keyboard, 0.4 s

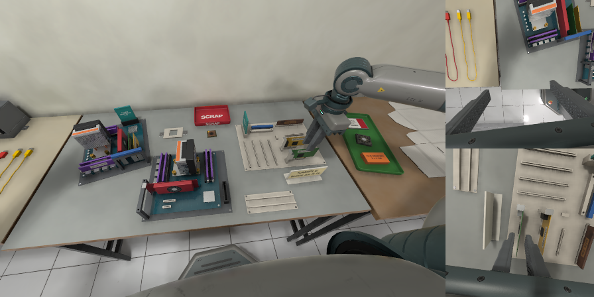R 313 471 389, 0 100 0, -10 0 99, 22. L -556 258 192, 0 100 0, 97 0 23, 128. Base. Head -12 52. Camera 565, 0 79 62, 100 0 0

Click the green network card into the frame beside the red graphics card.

R> d1 f26 s1
